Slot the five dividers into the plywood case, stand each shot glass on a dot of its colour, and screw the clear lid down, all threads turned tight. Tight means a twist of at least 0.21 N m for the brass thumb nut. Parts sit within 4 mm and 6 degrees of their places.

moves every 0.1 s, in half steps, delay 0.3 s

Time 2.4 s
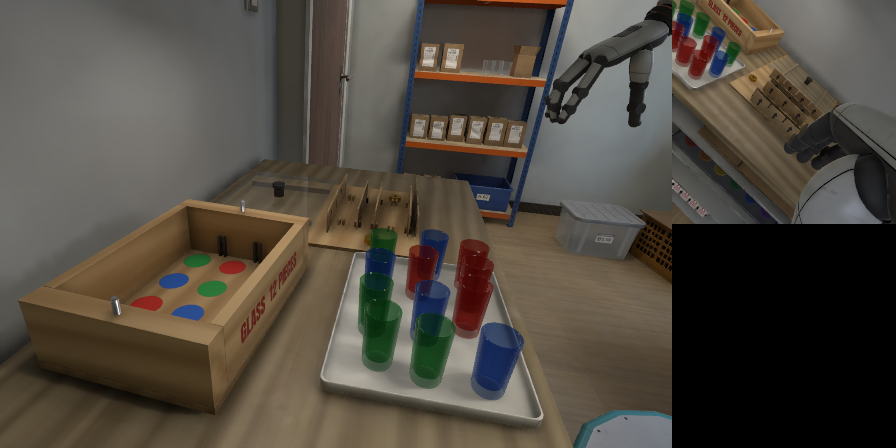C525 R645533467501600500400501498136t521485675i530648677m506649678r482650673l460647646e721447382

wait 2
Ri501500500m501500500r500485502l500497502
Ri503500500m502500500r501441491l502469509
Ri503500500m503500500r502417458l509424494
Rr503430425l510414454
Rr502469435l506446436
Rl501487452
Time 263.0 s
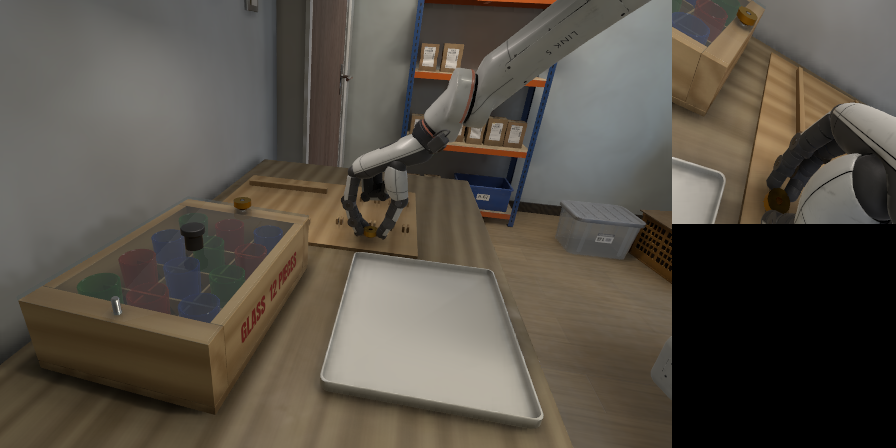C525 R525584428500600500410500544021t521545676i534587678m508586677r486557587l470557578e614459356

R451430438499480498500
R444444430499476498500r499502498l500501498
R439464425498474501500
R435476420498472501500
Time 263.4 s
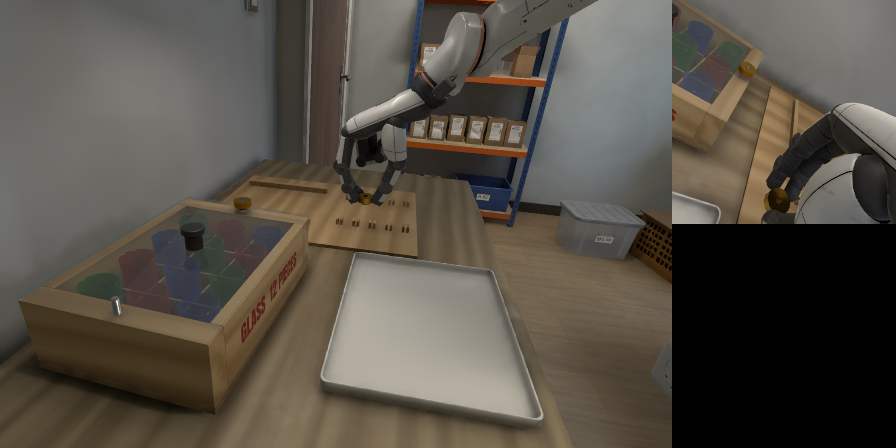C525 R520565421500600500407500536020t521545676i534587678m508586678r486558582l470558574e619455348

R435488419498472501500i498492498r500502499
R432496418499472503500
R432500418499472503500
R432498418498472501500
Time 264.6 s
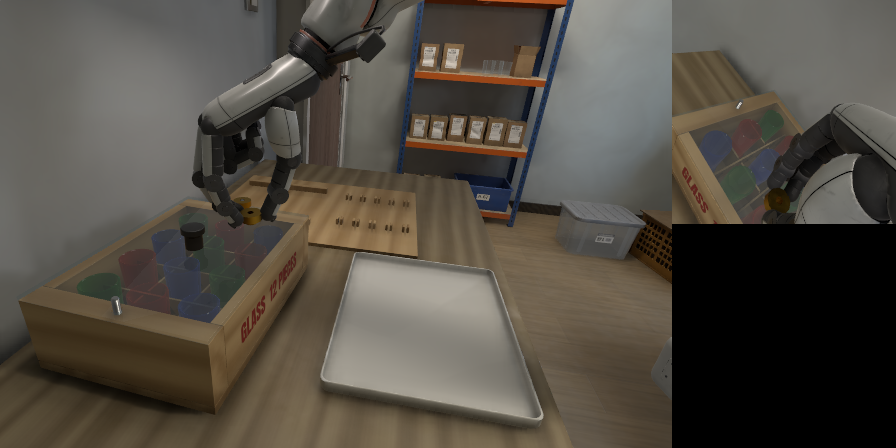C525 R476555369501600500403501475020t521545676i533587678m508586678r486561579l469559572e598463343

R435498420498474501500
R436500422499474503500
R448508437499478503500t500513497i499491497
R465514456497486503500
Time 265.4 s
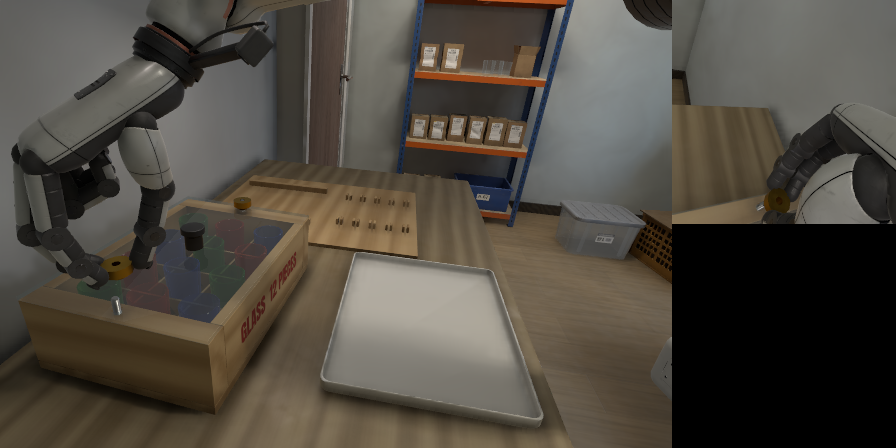C525 R450557338502600501419502442020t521545676i533587678m508586678r486561579l469559572e573485339

R503500501
R503510503
R506520504
R505516502
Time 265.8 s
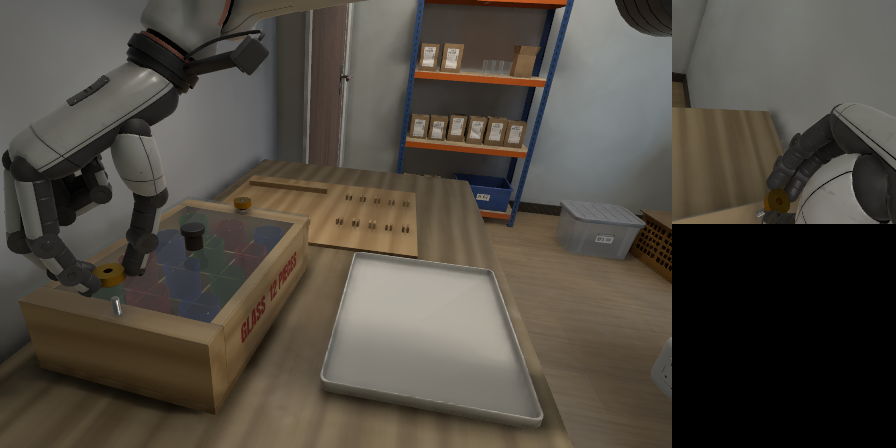C525 R448558337501600500420500441020t520545676i534586678m508586678r486561579l469559572e573485339

hold
hold
hold
hold
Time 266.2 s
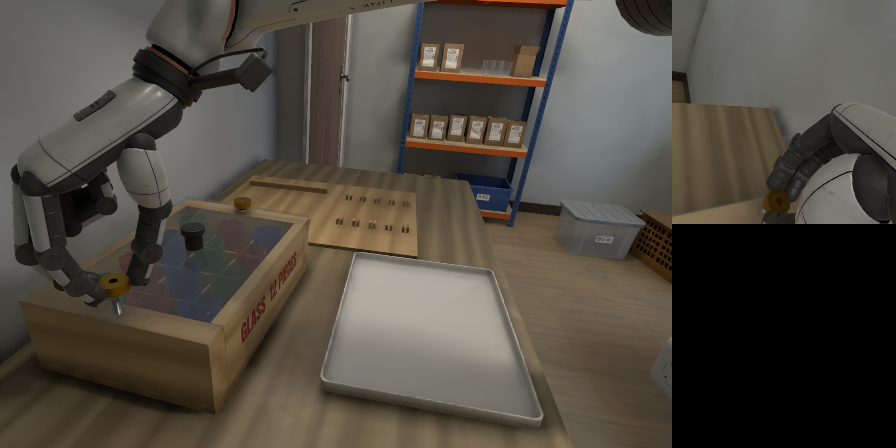C525 R449562337500600499419500441020t520545676i534586678m508586678r486561579l469559572e573485339

hold
R505496502
hold
R503498501
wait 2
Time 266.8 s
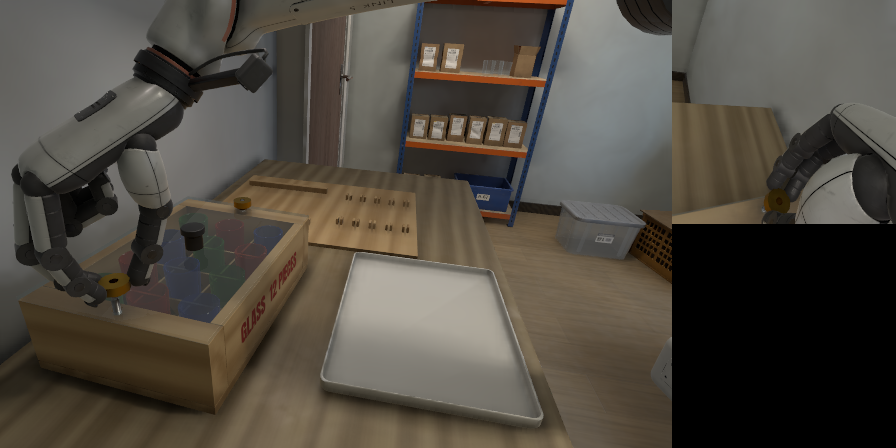C525 R449561337500600499419500441020t520545676i534586678m508586678r486561579l469559572e573484339

R501500497
R500504496
R498506496
R498504501
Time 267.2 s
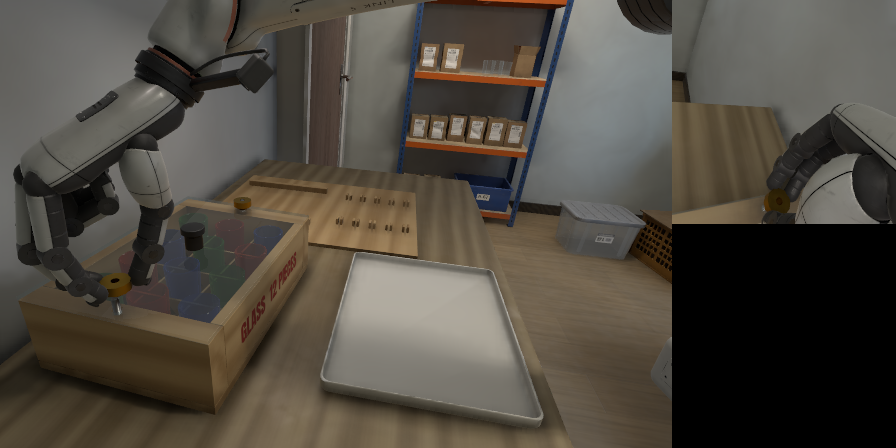C525 R449561337500600499419500441020t520545676i534586678m508586678r486561579l469559572e573485339

R498502501
R500502500
R502502499
R504504500
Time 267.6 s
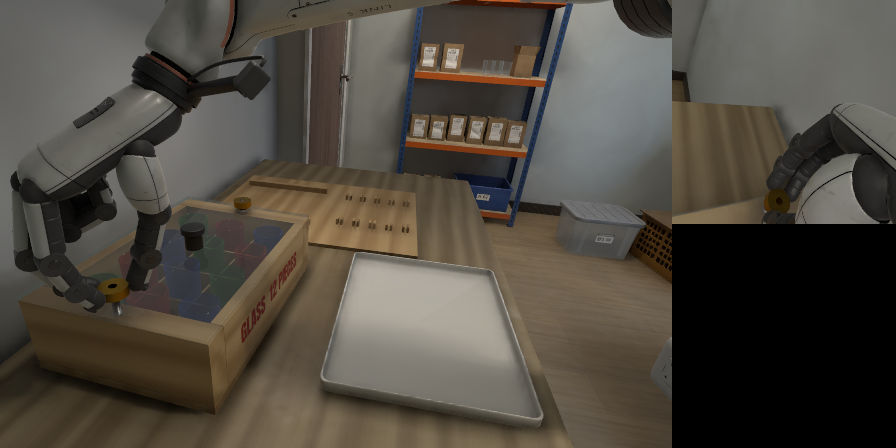C525 R449563337500600499419500441020t520545676i534586678m508586678r486561579l469559572e572485339

hold
hold
hold
R502500499
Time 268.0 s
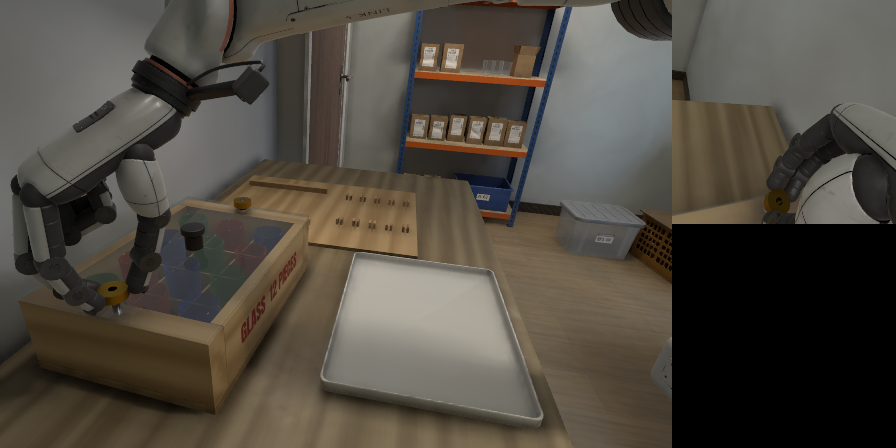C525 R449564337500600499419500441020t520545676i534586678m508586678r486561579l469559572e572486339

R502504499t501511497i499494498m500496499
R502504499t500504499i500498499m500499499
Rt500499500i500501500m500501500
Rt500499500i500501500
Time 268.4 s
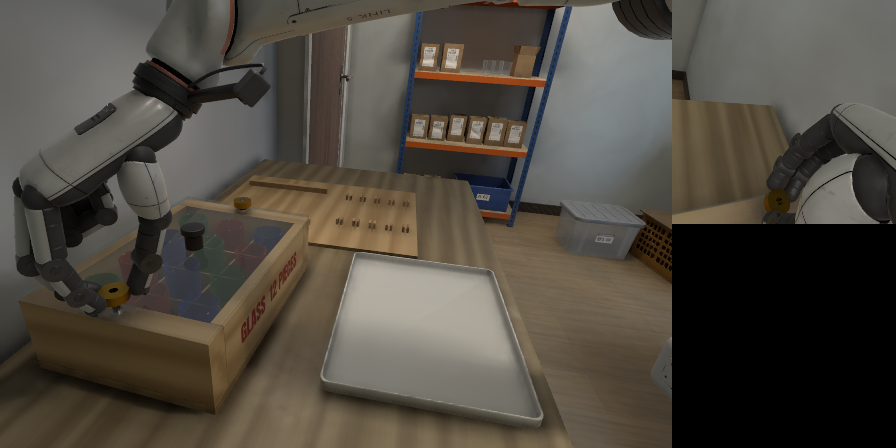C525 R449564337500600499419500441020t520545676i534586678m508586678r486561579l469559572e572486339

Rt500498500i500502500m500502500
Rt500498500i500502500m500502500
Rt500495500i500506500m500507500r500499502l500499502
Rt501496500i500506500
Rr500497508l501497507
Rr500498506l501499504
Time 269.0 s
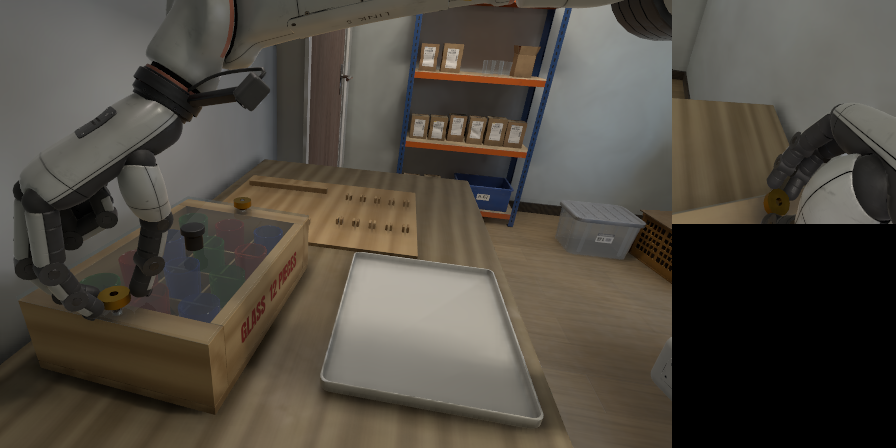C525 R449565337500600499419500441026t520542677i534589678m508588678r486561579l469559572e572486339

R500498500l501498508
R494498496r500500503
R489496489r500500503l501499505
R493496473r500500503
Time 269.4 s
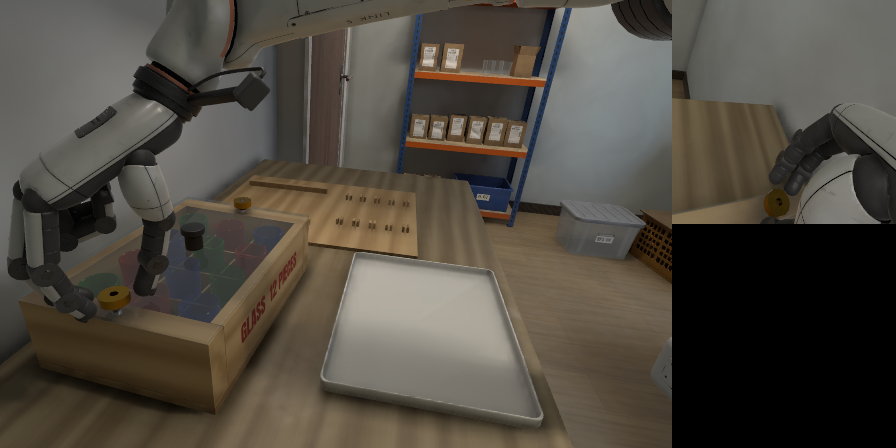C525 R449565337500600499419500441035t521538677i534595678m509594678r486558585l469557577e572486339

R498496458r500500503l501500502
R486498456t502505499r500500503
R469498467t502509499
R459498489t499512498r500499502
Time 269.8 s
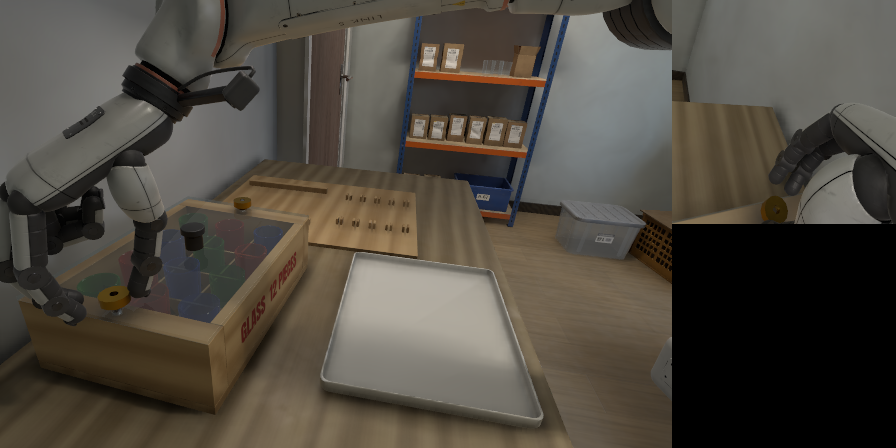C525 R447565335501600499419500441040t520533677i534595678m508595678r486558590l470555584e571487338

R458498515t496511498
R474498537t494506499
R493498546t495501500
R515498543t497496501
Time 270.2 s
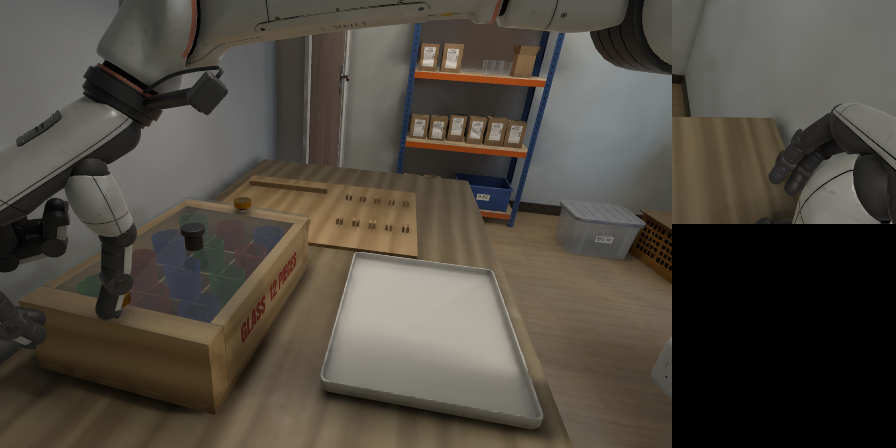C525 R441565327501600499419501441036t526538677i534595678m508595678r486557593l470555585e567494336

R532500532t497491501
R544498512t500489502
R545500488t502489502
R533500465t505491502
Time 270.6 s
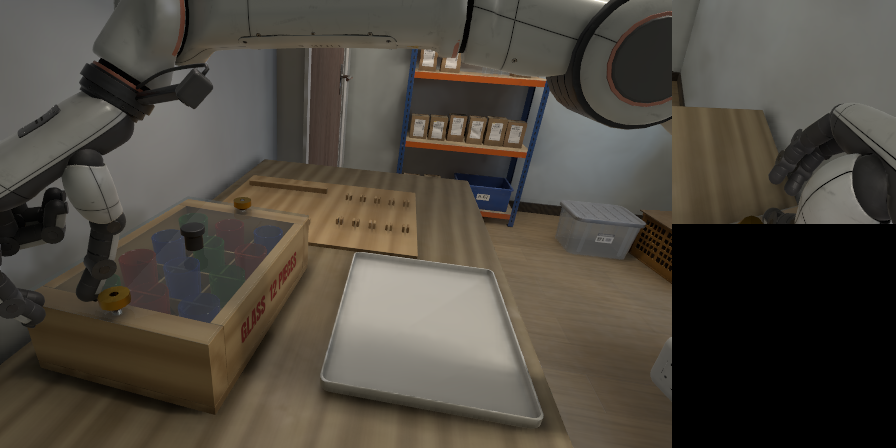C525 R438565335500600499419500441026t520547675i534595678m508595678r486557594l470555585e564501339

R515500453t507496501
R492500454t508502500
R472498464t506507499
R458498487t502511499
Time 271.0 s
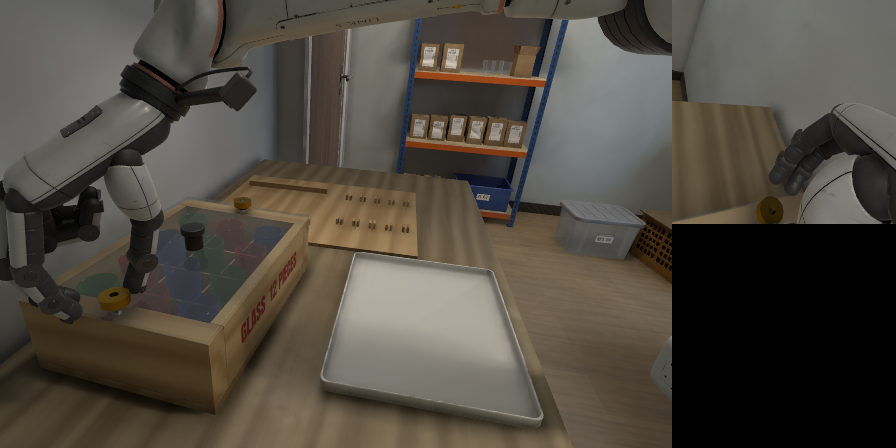C525 R446565336500600499419499441039t516535677i534595678m508595678r486557594l470555585e571488338

R458498513t498512499
R474498537t493510499
R490498549t490505499
R514498546t491499499
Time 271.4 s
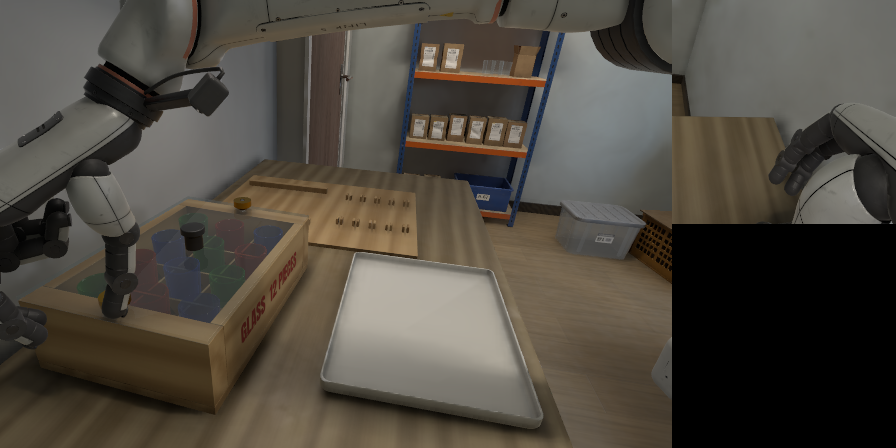C525 R441565327501600499419500441042t529531677i534595678m508595678r486557594l470555585e566494336

R533500534t493494501
R545498514t496490502
R547500489t500488503
R534502467t504489502
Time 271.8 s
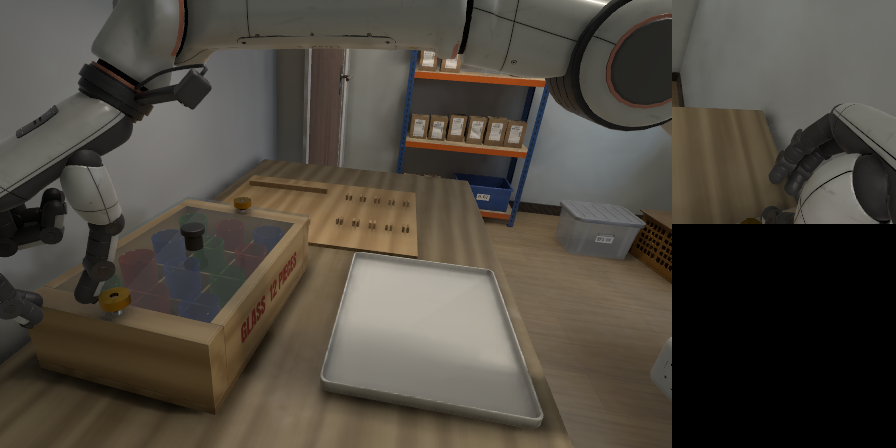C525 R438565335501600499419500441025t522548674i534595678m508595678r486557594l470555585e564501339

R515502453t507493501
R491502452t508499500
R472500464t508506500
R460500486t504512499
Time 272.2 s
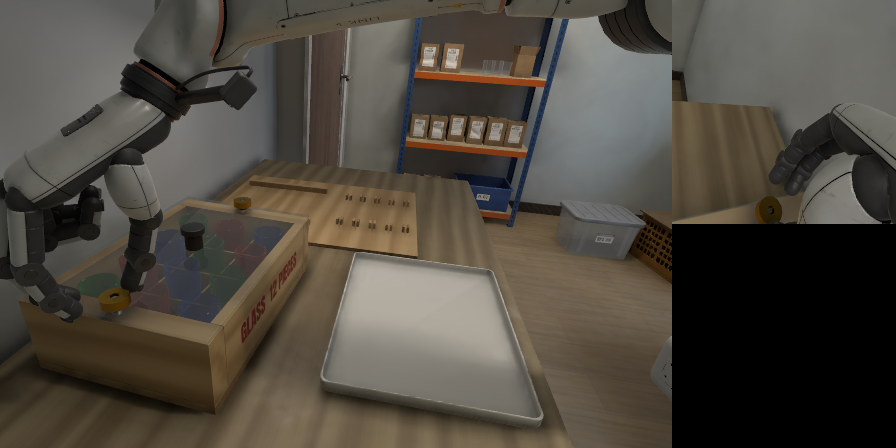C525 R446564336500600499419499441036t514537676i534595678m508595678r486557594l470555585e571488338

R457500511t499515499
R471500535t494512498
R490500549t490507499
R514498546t492501500
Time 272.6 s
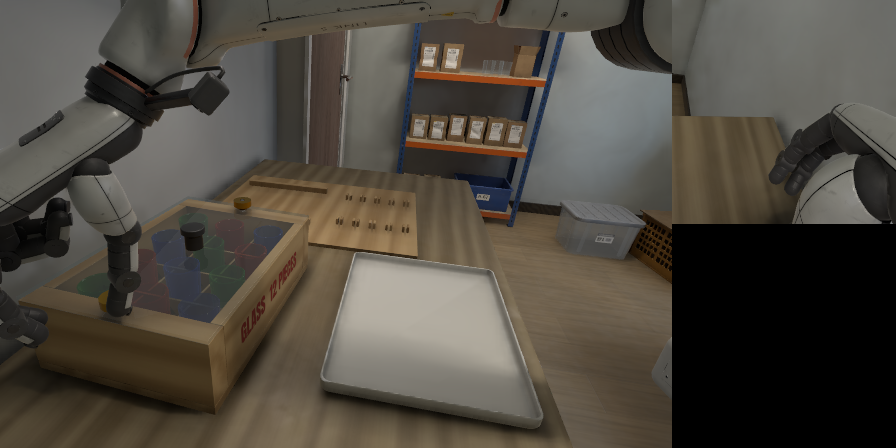C525 R443565328501600499419500441047t527527678i534595678m508595678r486557594l470555585e567494336

R533498534t492495501
R545498514t495490502
R546500492t500488502
R533500486t503489502
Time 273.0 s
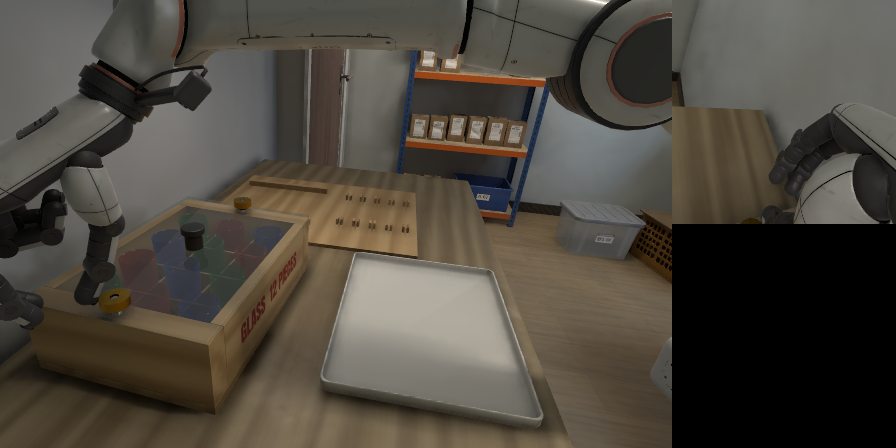C525 R438565334501600499419500441025t524548675i534595678m508595678r486557594l470555585e564501339

Rt507492502
Rt507496501
Rt506499500
Rt504502500
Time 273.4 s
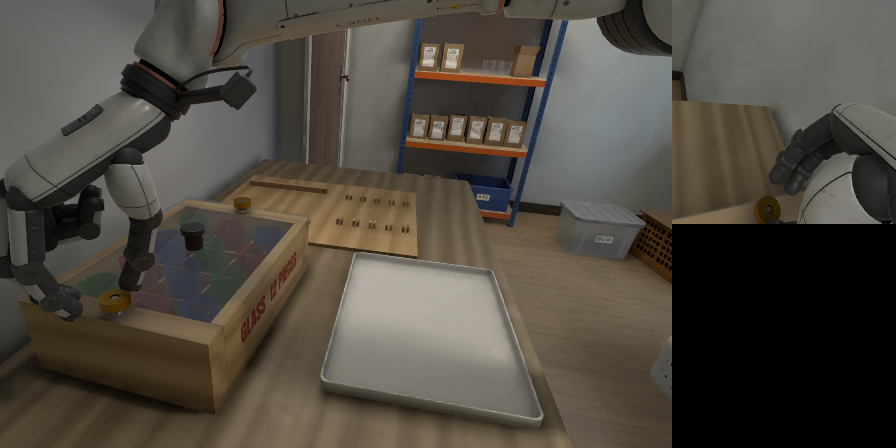C525 R446565336500600500419499441036t515537676i534595678m508595678r486557594l470555585e570488339

Rt502503500
R504500490t501504500
R505502470t500504500
R496500458t500505499
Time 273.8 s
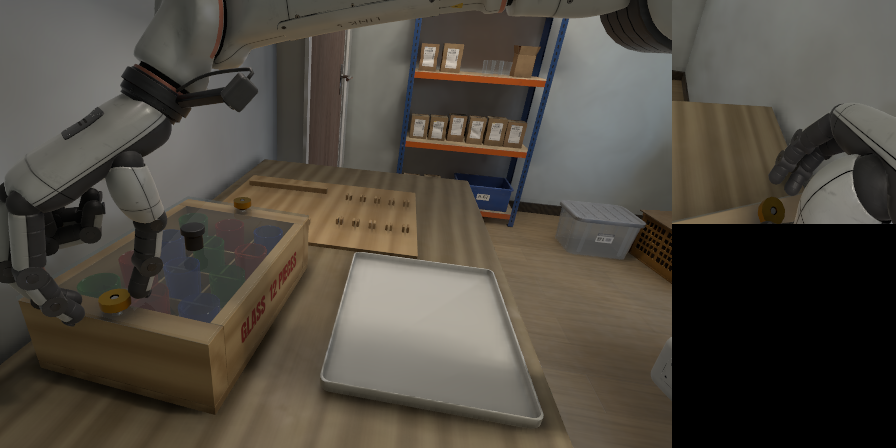C525 R446565336500600499419500441040t523533677i534595678m508595678r486557594l470555585e570488339

R479498459t500507499
R463498478t499510498
R456498503t497510498
R466498527t495507498
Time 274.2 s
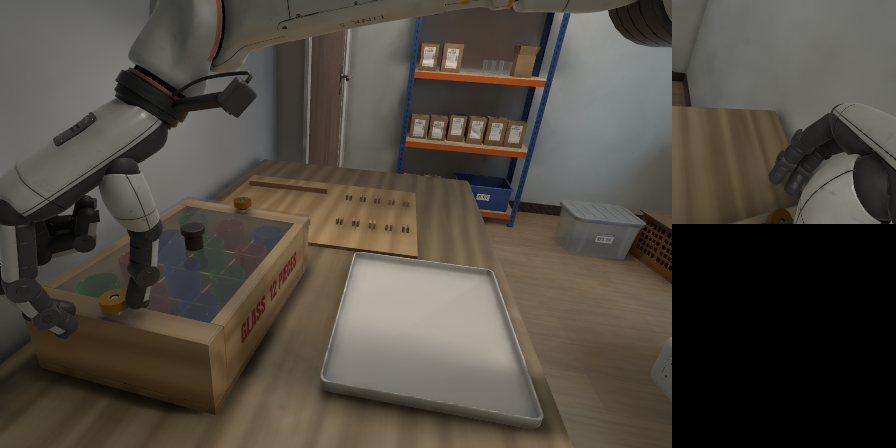C525 R446565331501600499419500441042t523531678i534595678m508595678r486557594l470555585e571487337

R483498544t494502499
R503498550t496498500
R522498554t497494501
R539498538t498491502
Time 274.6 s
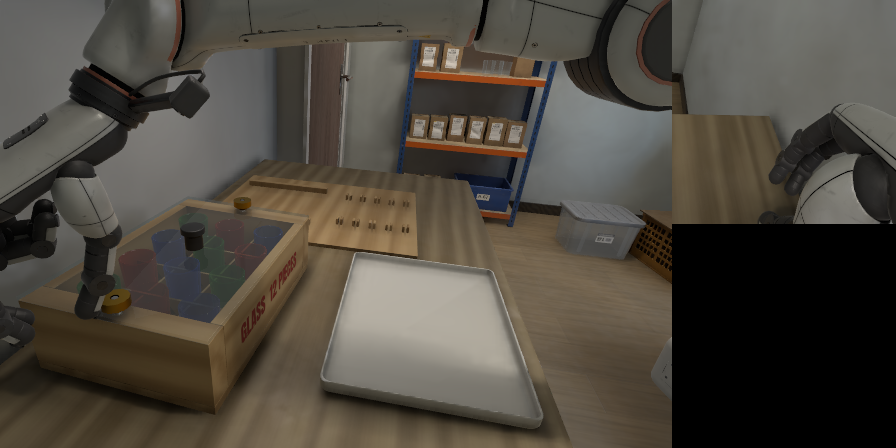C525 R438566330501600500419501441031t523543676i534595678m508595678r486557594l470555585e564500337

R552496505t500493502
R551496482t502497501
R531496485
hold
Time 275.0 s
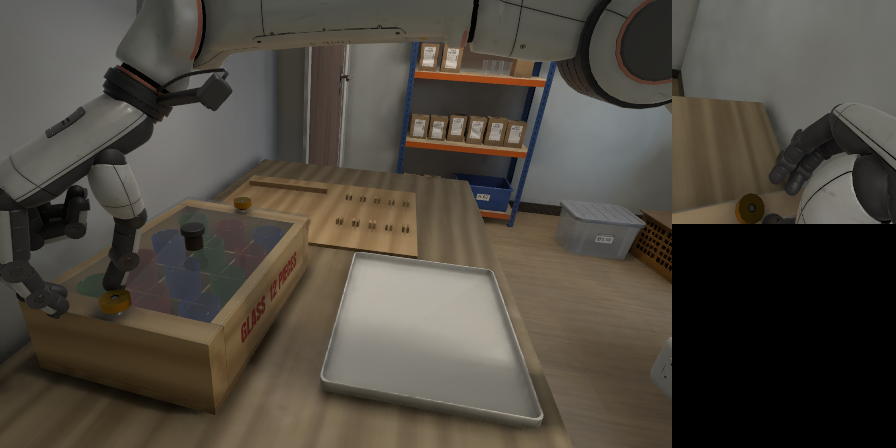C525 R442566340500600499419500441033t519540676i534595678m508595678r486557594l470555585e566497341

R502500499
hold
R502498499t500504500i500496500m500497500
Ri500499500m500499500l500500499
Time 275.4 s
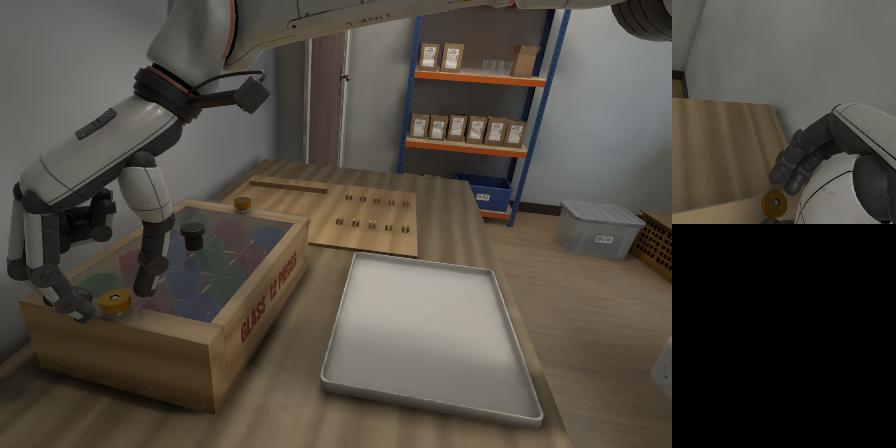C525 R448565337500600499419499441036t521537677i534595678m508595678r486557594l470555585e572486339

R503500501t500501500
Rt500502500i500499500m500499500
Rt501506498i499496499m500497499r500501498l500500499
Rt500503500i500497500m500497500r500501500l500500501
